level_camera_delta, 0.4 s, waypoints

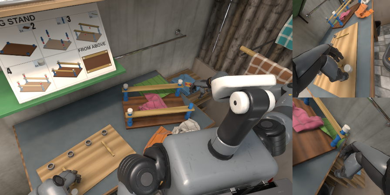R 380 854 891, 0 100 0, -63 0 78, 46, tips 17 16 123, 26 78 124, 6 78 124, -15 78 121. L -259 879 301, 1 100 6, -25 6 -97, 50, tips 17 -13 124, 27 -80 125, 6 -80 125, -16 -80 121. Base. Camera 1730, 5 71 70, 100 -7 0

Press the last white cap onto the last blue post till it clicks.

R500500500500500500499t500500500i500501500m500500500r500500500 L505501495499500499501t500500500i500500500m500500500r500500500 B500500500
